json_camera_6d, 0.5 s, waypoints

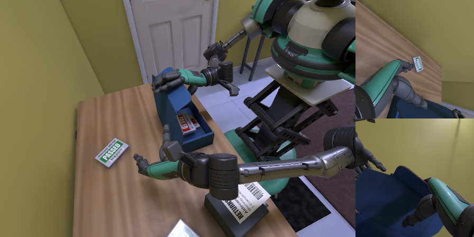R -29 -66 561, -73 63 27, -58 -36 -73, 96, tips 15 -12 123, 21 106 124, 4 107 125, -12 107 121, -28 103 103. L -69 68 457, -35 -50 79, 69 -71 -15, 96, tips 15 12 123, 21 -106 124, 4 -106 125, -13 -107 122, -28 -104 102. Base. Camera 552, -6 -68 -73
{"right": {"position": [-0.029, -0.066, 0.561], "rotation": [0.359, 0.685, -0.633, -0.583, -0.365, -0.726], "gripper": 0.096, "thumb": [0.015, -0.012, 0.123], "index": [0.021, 0.106, 0.124], "middle": [0.004, 0.107, 0.125], "ring": [-0.012, 0.107, 0.121], "little": [-0.028, 0.103, 0.103]}, "left": {"position": [-0.069, 0.068, 0.457], "rotation": [-0.641, -0.490, -0.591, 0.686, -0.711, -0.154], "gripper": 0.096, "thumb": [0.015, 0.012, 0.123], "index": [0.021, -0.106, 0.124], "middle": [0.004, -0.106, 0.125], "ring": [-0.013, -0.107, 0.122], "little": [-0.028, -0.104, 0.102]}, "base": [0.000, 0.000, 0.000]}

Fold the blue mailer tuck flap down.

{"right": {"position": [-0.042, -0.042, 0.577], "rotation": [0.360, 0.675, -0.644, -0.370, -0.531, -0.763], "gripper": 0.096, "thumb": [0.015, -0.012, 0.123], "index": [0.021, 0.106, 0.124], "middle": [0.003, 0.106, 0.125], "ring": [-0.012, 0.107, 0.121], "little": [-0.028, 0.103, 0.103]}, "left": {"position": [-0.071, 0.070, 0.457], "rotation": [-0.642, -0.489, -0.591, 0.685, -0.712, -0.155], "gripper": 0.096, "thumb": [0.015, 0.012, 0.123], "index": [0.021, -0.106, 0.124], "middle": [0.004, -0.106, 0.125], "ring": [-0.013, -0.107, 0.122], "little": [-0.028, -0.104, 0.102]}, "base": [0.000, 0.000, 0.000]}
